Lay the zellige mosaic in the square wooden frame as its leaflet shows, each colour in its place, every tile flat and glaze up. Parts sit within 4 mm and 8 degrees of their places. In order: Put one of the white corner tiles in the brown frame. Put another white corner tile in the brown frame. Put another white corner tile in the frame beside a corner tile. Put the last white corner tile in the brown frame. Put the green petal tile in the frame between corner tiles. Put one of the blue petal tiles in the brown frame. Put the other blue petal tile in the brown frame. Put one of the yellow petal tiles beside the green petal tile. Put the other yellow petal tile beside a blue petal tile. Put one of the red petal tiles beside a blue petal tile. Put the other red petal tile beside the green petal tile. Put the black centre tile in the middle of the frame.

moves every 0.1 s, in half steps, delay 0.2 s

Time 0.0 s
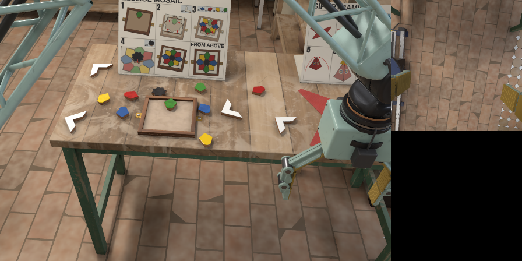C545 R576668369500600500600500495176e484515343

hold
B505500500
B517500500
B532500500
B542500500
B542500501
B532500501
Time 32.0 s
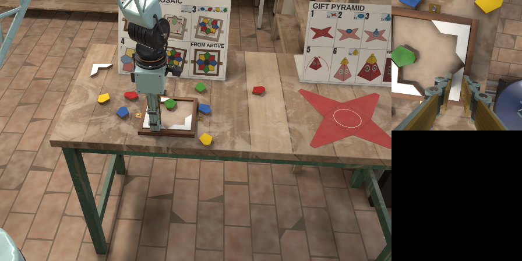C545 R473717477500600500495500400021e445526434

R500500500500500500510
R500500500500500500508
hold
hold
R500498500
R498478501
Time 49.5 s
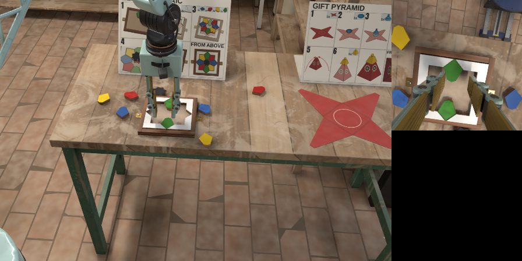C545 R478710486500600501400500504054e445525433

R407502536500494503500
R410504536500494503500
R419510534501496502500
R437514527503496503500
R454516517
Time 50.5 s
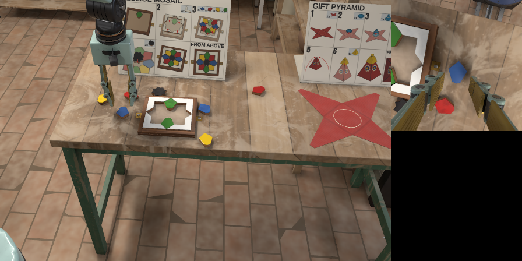C545 R442711500501600500400501497055e421525444

R500524500501498502500
R500546500
R500546500
R500524500
R500508500
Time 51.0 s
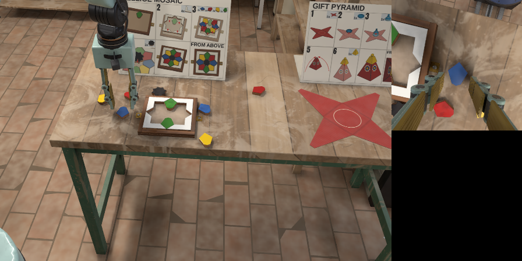C545 R442716500500600500400500496055e423528447

hold
hold
R500498500500500500460
R500500500500500500460
R500500500500500500460
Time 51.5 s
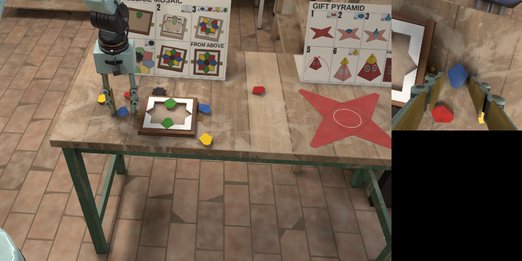C545 R442720500500600500400500496055e424530448

R500500500500500500460
R500500500500500500460
R500500500500500500490
R500498500500498500490
R500482500500496500490
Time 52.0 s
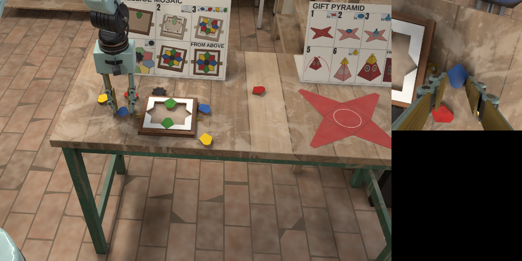C545 R442720500500600500400500496041e424530448

R500466500500492500500
R509456498500480500500
R519458497500468500500
R530466496498464501500
R542478494497464500500
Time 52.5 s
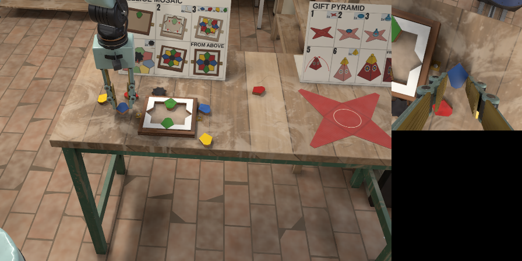C545 R443714500500600501401500488041e423526445

R549488493499464498500
R550492495500464500500
R549496493500462500500
R549500493499462498500
R550500495500464497500
